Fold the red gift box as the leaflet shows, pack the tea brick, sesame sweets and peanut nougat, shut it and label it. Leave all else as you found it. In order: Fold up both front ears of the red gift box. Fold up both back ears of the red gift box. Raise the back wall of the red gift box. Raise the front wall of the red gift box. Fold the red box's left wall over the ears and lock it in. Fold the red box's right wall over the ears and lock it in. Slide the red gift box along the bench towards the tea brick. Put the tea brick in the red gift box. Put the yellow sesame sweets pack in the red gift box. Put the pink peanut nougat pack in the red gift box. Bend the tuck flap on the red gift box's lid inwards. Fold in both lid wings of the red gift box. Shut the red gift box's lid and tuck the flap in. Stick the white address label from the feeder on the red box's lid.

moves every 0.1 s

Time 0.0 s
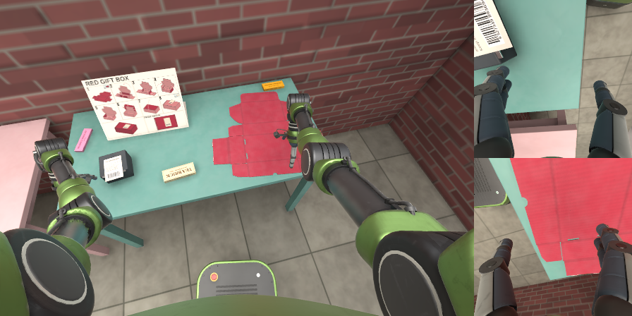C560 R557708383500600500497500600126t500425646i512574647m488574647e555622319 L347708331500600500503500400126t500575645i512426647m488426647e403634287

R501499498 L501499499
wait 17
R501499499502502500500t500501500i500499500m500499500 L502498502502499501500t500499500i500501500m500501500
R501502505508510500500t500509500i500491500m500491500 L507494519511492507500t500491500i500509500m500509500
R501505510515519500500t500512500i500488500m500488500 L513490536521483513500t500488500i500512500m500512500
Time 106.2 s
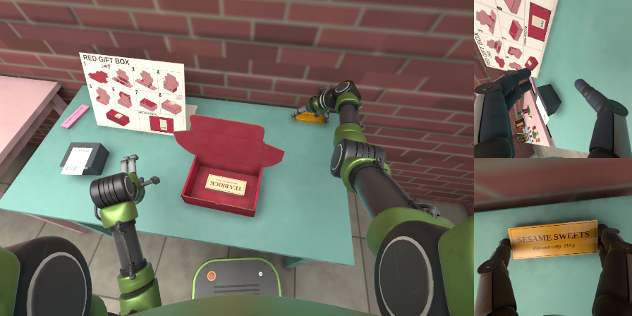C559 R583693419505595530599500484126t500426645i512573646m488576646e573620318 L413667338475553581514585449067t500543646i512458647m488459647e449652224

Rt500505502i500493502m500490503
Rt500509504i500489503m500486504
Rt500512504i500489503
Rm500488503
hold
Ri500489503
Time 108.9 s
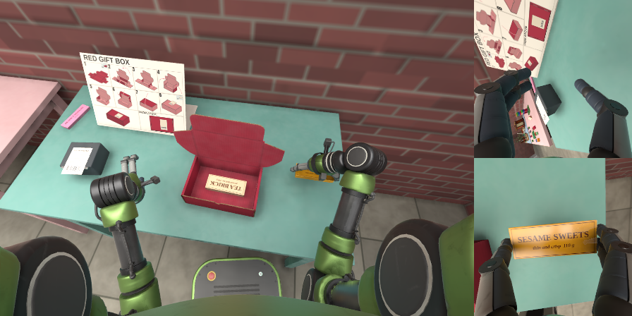C559 R565670335512596526598494479126t500427646i512571647m488571646e552654246 L413667338475553581514585449067t500543646i512458647m488459647e449652225

R471493461
R466494467499500500500
R462494473
R458495480
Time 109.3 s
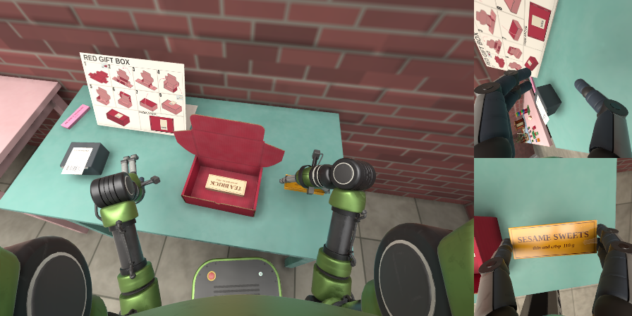C559 R553668324512596525598493479126t500427646i512571647m488571646e549653232 L413667338475553581514585449067t500543646i512458647m488459647e449652225

R455495486
R450496493501501501500
R446497499
R442498505502500502500
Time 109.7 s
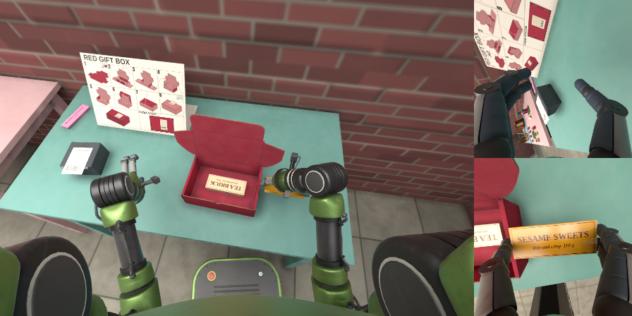C559 R536667322512596526597493478126t500427646i512571647m488571646e555652228 L413667338475553581514585449067t500543646i512458647m488459647e449652225

R439499509502499503500
R437499512502499503500
R437499513502500503500
R436499514
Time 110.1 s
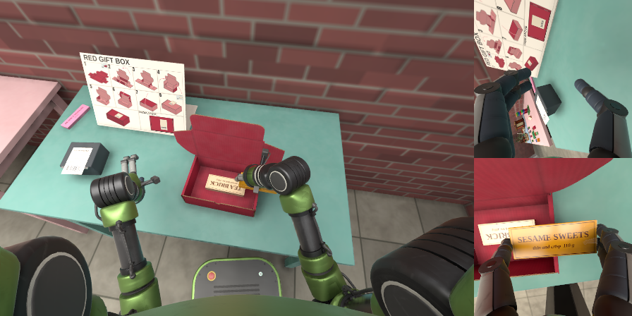C559 R514667326510596528598496478126t500427646i512571647m488571646e558654237 L413667338475553581514585449067t500543646i512458647m488459647e449652225

R437499514502500503500
R439500513
R445503512
R458514510501499502500
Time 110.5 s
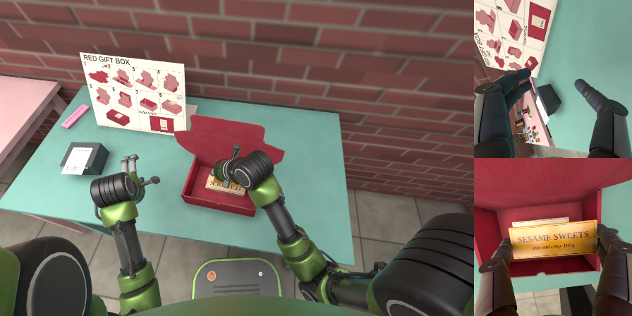C559 R493668331508595529598498478126t500427646i512571647m488571646e553654249 L413667338475553581514585449067t500543646i512458647m488459647e449652225

R472526508
R486537506
R496541504501500501500
R501531502
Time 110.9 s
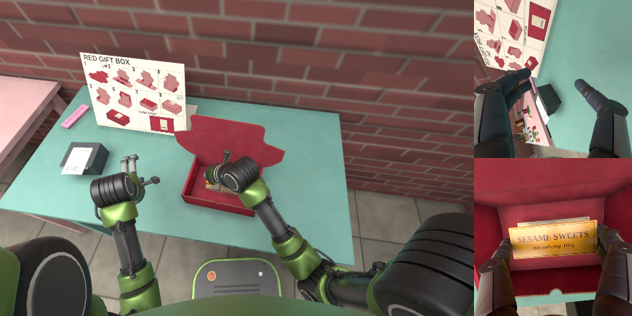C559 R488680334507595530598499479126t500427646i512571647m488571646e552654250 L413667338475553581514585449067t500543646i512458647m488459647e449652225

hold
hold
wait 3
Rt500509503i500488503
R501499499
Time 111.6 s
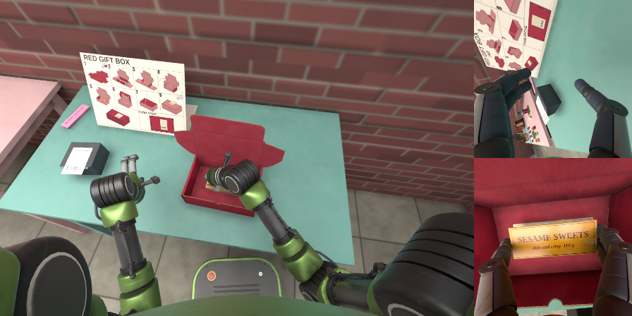C559 R488683334507595530598500479126t500427646i512570647m488571646e553654249 L413667338475553581514585449067t500543646i512458647m488459647e449652225

hold
R501499499
R501499499
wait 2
R501503499
R501508499
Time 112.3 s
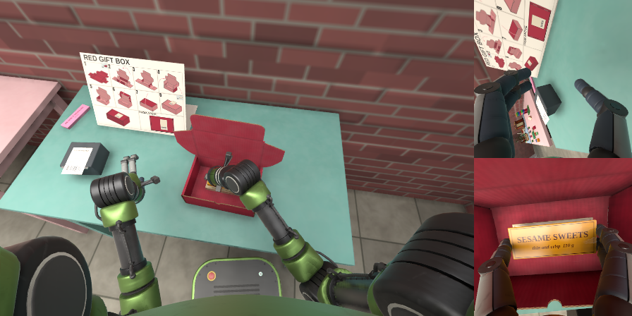C559 R488683334507595530598500479126t500426646i512570647m488571647e553654249 L413667338475553581514585449067t500543646i512458647m488459647e449652225

R501511499
R500511500t500508503i500492502m500494502
R500508500t500503501i500497501m500498501
Rt500499500i500501500m500501500
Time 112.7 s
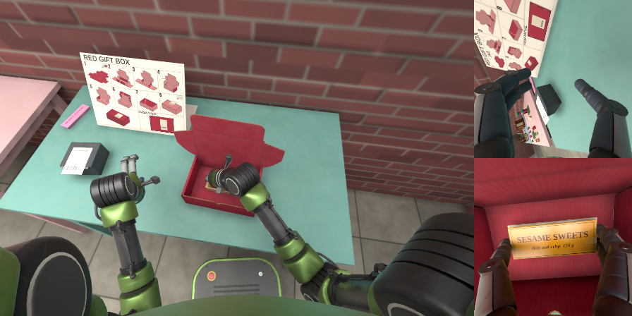C559 R488687334507595530598500478126t500425645i512570647m488571647e554654248 L413667338475553581514585449067t500543646i512458647m488459647e449652225

Rt500498499i500502500m500502500
Rt500497499i500503500m500503500
Rt500496498i500504499m500504499
Rt500494496i500507497m500508496
Rt500496497m500508496
Rt500498499m500507496
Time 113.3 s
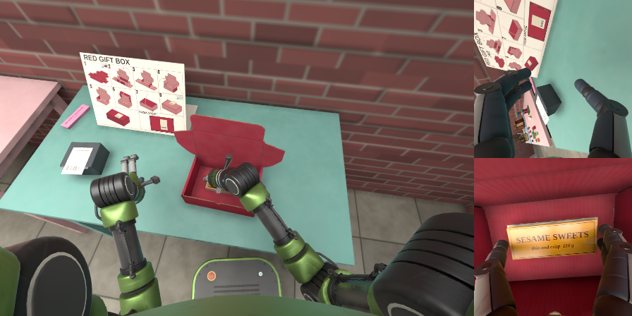C559 R488687334507595530598500479126t500419642i512578644m488579644e554654248 L413667338475553581514585449067t500543646i512458647m488459647e449652225

Rm500502499
Rm500499500
Rt500501500m500498501
hold
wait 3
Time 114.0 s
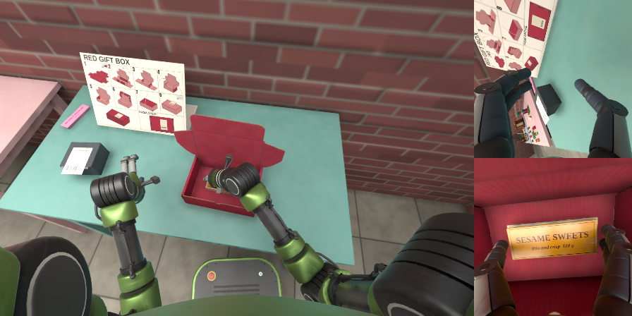C559 R489687334507595530598500479126t500419642i512579644m488580643e554654248 L413667338475553581514585449067t500543646i512458647m488459647e449652225

R500488498
R501478496499500500500t500502501i500496502m500496502
R506471492495500501500t500509503i500489503m500488503
R512471489491500502500i500489503
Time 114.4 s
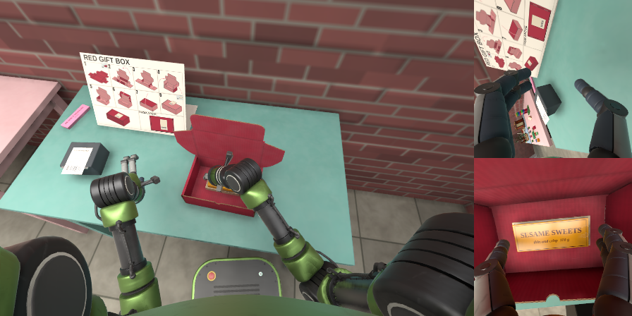C559 R489680333506596527598500478126t500424644i512573646m488573645e553654249 L413667338475553581514585449067t500543646i512458647m488459647e449652225

R518473487487500503500t500508503i500490502
R520475486485500503500t500512502i500487501m500488501
R520479486485500503500t500506502i500499501m500497501
R518484488487500503500t500507502i500497501m500495502
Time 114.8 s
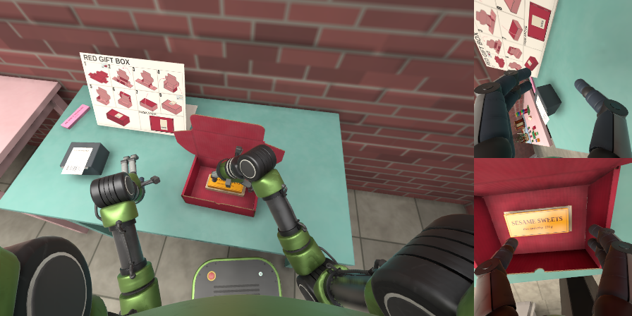C559 R496672328502599511598500479113t500434646i512564647m488564647e552654251 L413667338475553581514585449067t500543646i512458647m488459647e449652225

R515491490490500502500t500503499i500497499m500495500
R513496492493500501500t500502499i500497499m500496500
R511501493495500501500t500501499i500498499
R510504495496500500500t500503500i500497500m500498500
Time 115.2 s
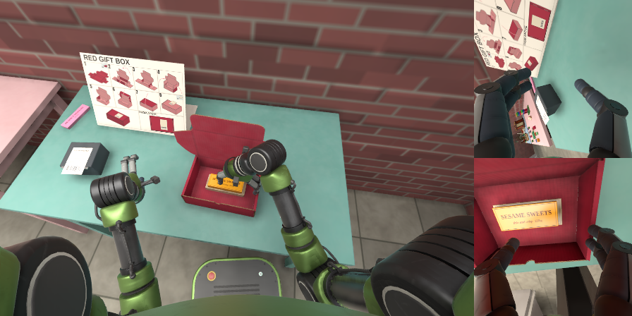C559 R500671325500600502598500479107t500437646i512561647m488560647e552654252 L413667338475553581514585449067t500543646i512458647m488459647e449652225

R507503496497500500500t500502500i500498500m500499500
Rt500506501i500495501m500495500
Rt500501500i500499500m500500499
R500500499t500505500i500496500m500497500
Rt500500499i500500499m500501499
Rt500503500i500498500m500497500
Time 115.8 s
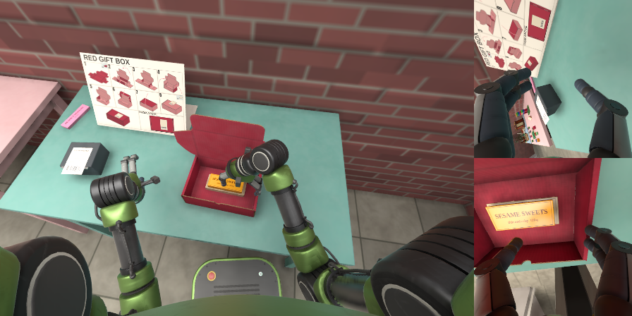C559 R501672325500600500598500479097t500442646i512556647m488557647e552654251 L413667338475553581514585449067t500543646i512458647m488459647e449652225

Rt500498500i500502500m500501500
R500501499
R501504499
R501508499
R501510499
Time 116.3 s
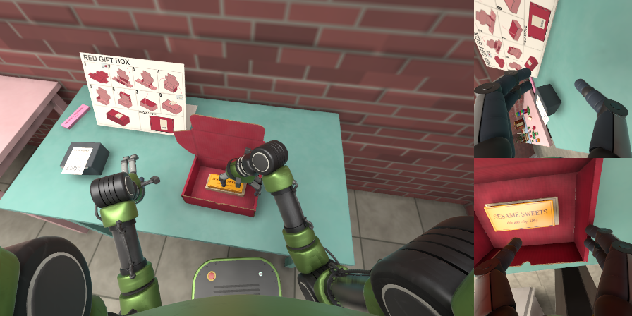C559 R502673325500600500598500479100t500441646i512558647m488558647e552654251 L413667338475553581514585449067t500543646i512458647m488459647e449652225

R500511499
R500515499
R501516499
Ri500498501
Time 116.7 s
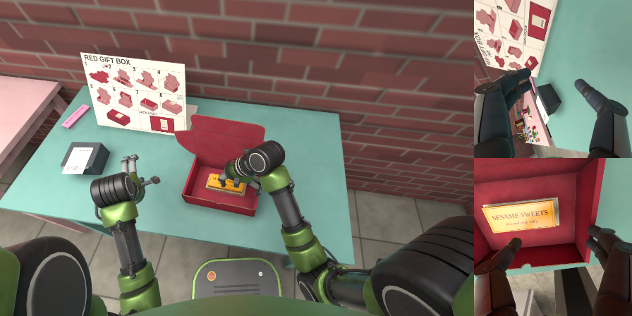C559 R501674326504600500598497478103t500441646i512560646m488560645e552654252 L413667338475553581514585449067t500543646i512458647m488459647e450652225

Rm500497502
Ri500496501
Ri500495502m500496503
Rm500495502
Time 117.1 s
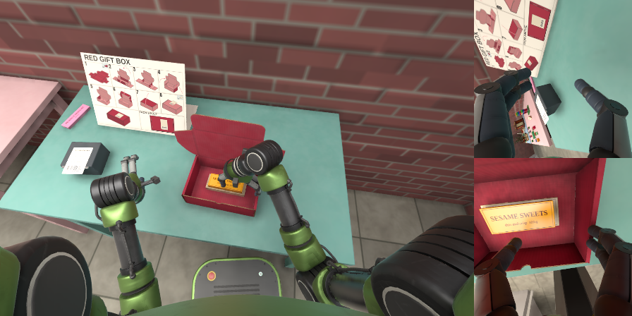C559 R501674326505600499597495478103t500441646i512560646m488560645e552654253 L413667338475553581515585449067t500543646i512458647m488459647e450652225

R504514498i500494503m500495503
R504516498m500494503
R504519498i500494502
R503521498i500494502m500494503
R503522498i500493502
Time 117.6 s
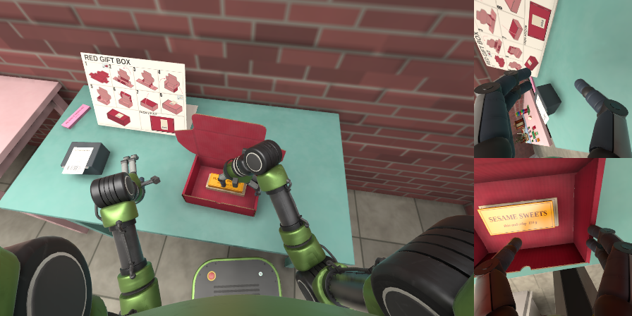C559 R501675326507600499597493478103t500441646i512561646m488561646e552654254 L413667338475553581515585449067t500543646i512458647m488459647e450652226

R504522498m500492503
R504521498i500490503
R504520498501500509500i500489503m500489504
Ri500487503m500487504
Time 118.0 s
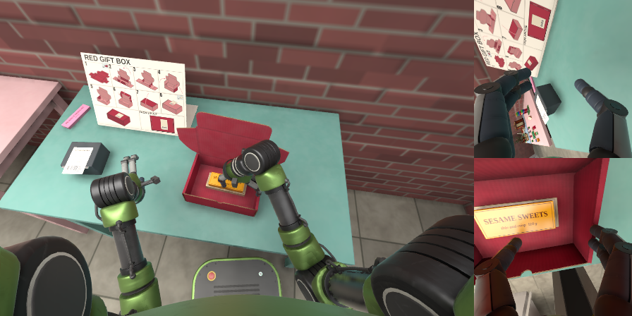C559 R502675326508600499597492478106t500441646i512564645m488564645e551654254 L413667338475553581515585449067t500543646i512458647m488459647e450652226

Ri500485503m500485504
Ri500483503m500484504
Ri500482503m500482504
R501519498i500481503m500481504
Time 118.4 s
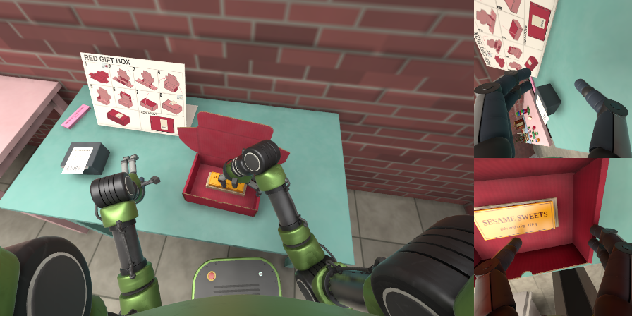C559 R502675326509600499597491478106t500441646i512563645m488563645e551654254 L413667338475553581514585449067t500543646i512458647m488459647e450652226

R500519498i500481503m500481504
R500516498i500481503m500482504
R502513498m500484504
R503508498i500483503m500483504
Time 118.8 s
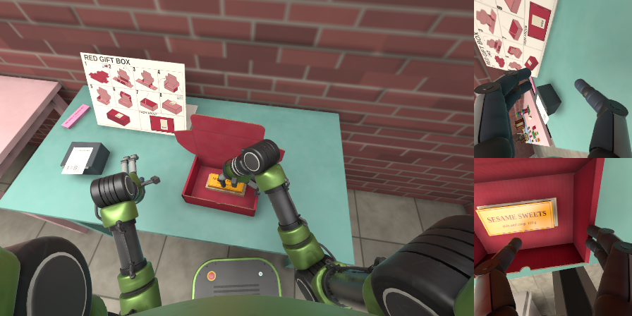C559 R501675326508600499597492478101t500441646i512558646m488558646e551654254 L413667338475553581514585449067t500543646i512458647m488459647e449652225

R503504498
R502499498
R500494499i500488502m500488503
R499493499i500491501m500490502
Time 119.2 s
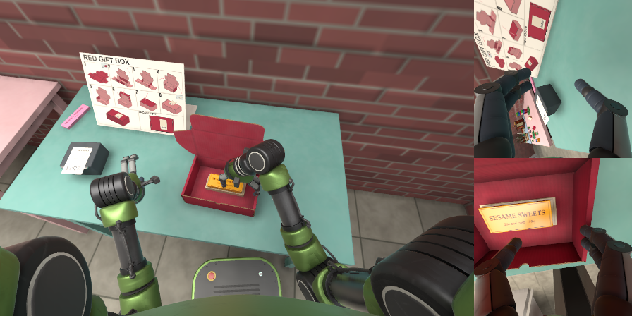C559 R502673325504600499598496478091t500441646i512547649m488550649e551654252 L413667338475553581514585449067t500543646i512458647m488459647e449652225

R499494499i500506499m500498500
Ri500512498m500509498
Ri500513498m500512497
Rm500510497
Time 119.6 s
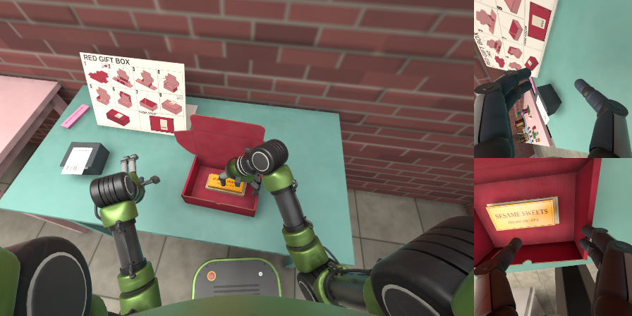C559 R501672325501600500598499478093t500441646i512552648m488550649e552654251 L413667338475553581514585449067t500543646i512458647m488459647e449652225

Rm500506498
hold
hold
R500501499
hold
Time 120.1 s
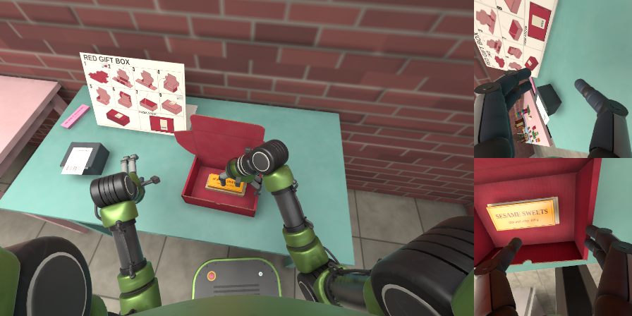C559 R501672325500600500598500478100t500441646i512558647m488558647e552654251 L413667338475553581514585449067t500543646i512458647m488459647e449652225

hold
hold
R507490494t500503500i500497500m500496500 L493499499500493493500
R515481490501500499500t500510500i500489500m500488500 L486499498501487487500
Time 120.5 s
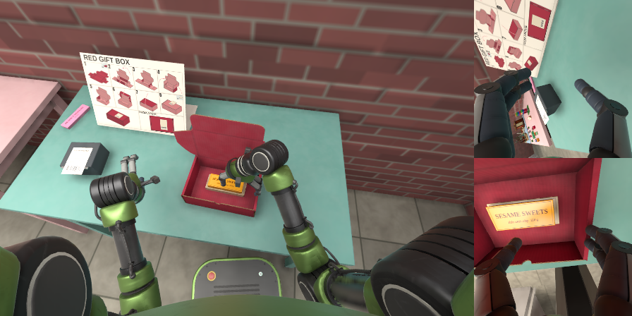C559 R501672325500600500598500478100t500441646i512558647m488558647e552654251 L413667338475553581515585449067t500543646i512458647m488459647e449652225

R531481487503500498500t500510500m500488500 L480498499501482482500
R544489486505499497500t500510500i500489500m500488500 L479498498501481480500
R555496485506499495500t500510500i500489500m500488500 L478497499501480480500
R560498485507500495500t500511500i500489500m500488500 L478498498501480480500
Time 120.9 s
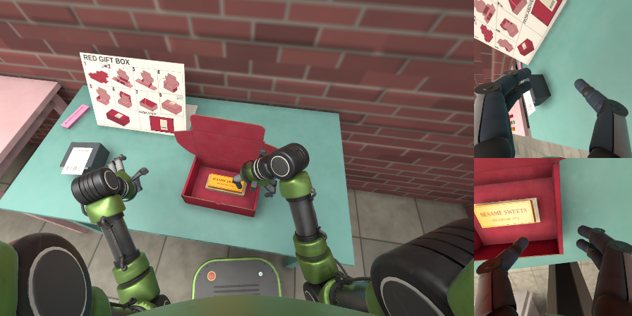C559 R515667320503600505598498479074t500453646i512545647m488543647e555654243 L405666338470559575546578457067t500543646i512458647m488459647e449653232

R563499485507500494500t500511500i500488500m500490500 L478498499501480480500
R564499485507500494500t500509500i500495500m500495500 L478498499501480480500
R565500487507500494500t500505499i500495499m500497500 L478498498501481480500
R566500491508501494500t500503499m500497500 L478498498501481480500
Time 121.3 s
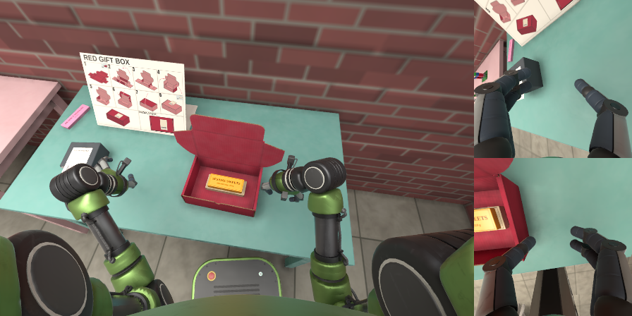C559 R537666315509599513597494478054t500464646i512535647m488534647e554652229 L397666337468566568572564472067t500543646i512458647m488459647e446654240

R567500494508502495500t500507498i500493499m500493499 L478498499501480480500
R567499498509503496500t500503500i500498500m500498500 L478498499501480480500
R567500502509504497500t500500501i500500501m500501500 L478498499501480480500
R568500506509504497500t500497501 L477498499501481481500
